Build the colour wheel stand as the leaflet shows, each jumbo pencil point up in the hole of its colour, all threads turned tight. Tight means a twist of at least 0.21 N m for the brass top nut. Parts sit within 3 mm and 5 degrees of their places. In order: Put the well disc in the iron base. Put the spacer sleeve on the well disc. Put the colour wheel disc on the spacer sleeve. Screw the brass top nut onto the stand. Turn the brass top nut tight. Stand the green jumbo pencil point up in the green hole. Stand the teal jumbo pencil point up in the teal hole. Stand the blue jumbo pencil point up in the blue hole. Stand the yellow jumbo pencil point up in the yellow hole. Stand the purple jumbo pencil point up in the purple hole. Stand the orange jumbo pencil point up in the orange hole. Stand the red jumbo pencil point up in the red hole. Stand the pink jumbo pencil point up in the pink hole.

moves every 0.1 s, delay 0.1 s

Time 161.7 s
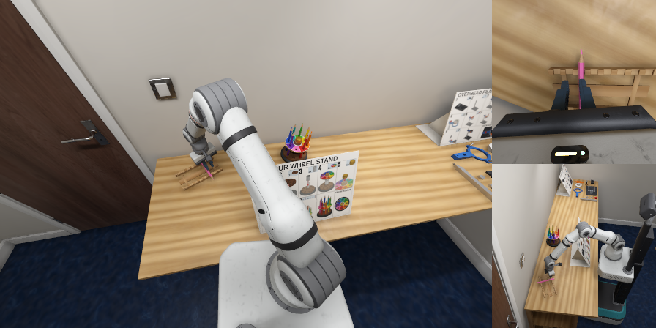C552 R453683387508600501421507439017e487558334

hold
hold
hold
R501506499
R501513499
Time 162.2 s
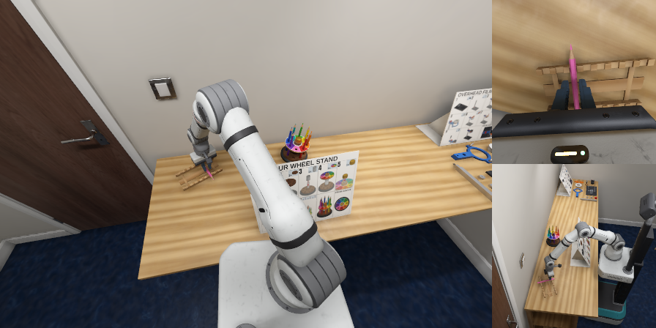C552 R450685388499600500418500443017e487559335

R500515500
R499512501
R500510500
R500508499
R500505500
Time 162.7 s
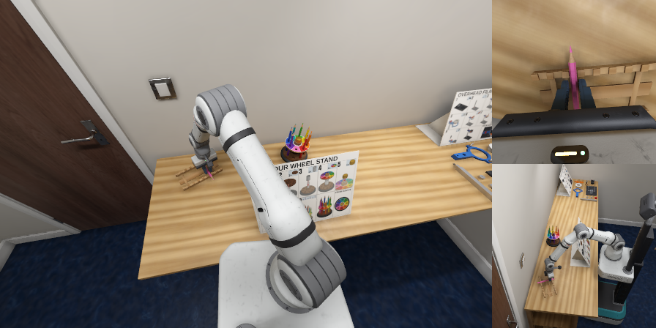C552 R450692387500600500418500443017e486563338

hold
hold
R500500500500500500483
hold
hold
hold
